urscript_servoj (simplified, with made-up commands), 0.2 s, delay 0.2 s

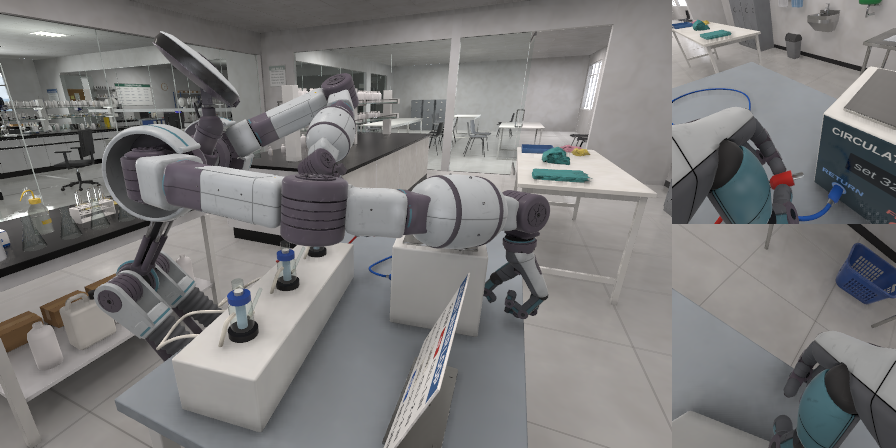R joints 119 32 -96 56 -92 79 -134, 920 -262 884, -47 18 -86, 81 -30 -50, 14, tips 23 33 136, 26 79 136, 9 54 93. L joints 146 19 -115 128 -118 82 -15, 619 -74 989, 25 -37 -90, -74 -67 7, 4, tips 25 -40 133, 27 -73 135, 9 -56 78. Torso joints 395. Base. Camera 594 -1016 1360, -8 94 -33, 100 8 -2
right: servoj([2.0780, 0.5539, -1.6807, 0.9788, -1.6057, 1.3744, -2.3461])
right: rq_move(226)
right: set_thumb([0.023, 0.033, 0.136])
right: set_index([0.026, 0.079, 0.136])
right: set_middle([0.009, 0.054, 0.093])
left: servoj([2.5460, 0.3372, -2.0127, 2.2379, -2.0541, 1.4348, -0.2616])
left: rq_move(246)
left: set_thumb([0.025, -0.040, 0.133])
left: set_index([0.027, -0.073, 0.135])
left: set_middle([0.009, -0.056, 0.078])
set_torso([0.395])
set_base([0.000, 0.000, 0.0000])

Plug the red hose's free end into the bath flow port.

right: servoj([2.0818, 0.5666, -1.6837, 1.0127, -1.6221, 1.3583, -2.3263])
right: rq_move(207)
right: set_thumb([0.024, 0.025, 0.133])
left: servoj([2.5471, 0.3385, -2.0122, 2.2419, -2.0545, 1.4361, -0.2592])
left: rq_move(255)
left: set_thumb([0.025, -0.045, 0.131])
left: set_index([0.028, -0.068, 0.133])
set_base([0.000, 0.000, 0.0001])
